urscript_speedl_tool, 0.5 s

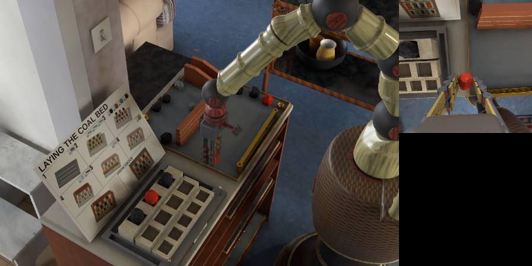R 56 1271 1077, 0 100 0, 51 0 86, 40. Base. Camera 1369, 1 73 68, 100 -1 0

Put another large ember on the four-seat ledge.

speedl(in_tool([0.046, -0.208, -0.012, 0.00, 0.00, 0.00]), a=5)
rq_move(197)
set_base([0.000, 0.000, 0.000])
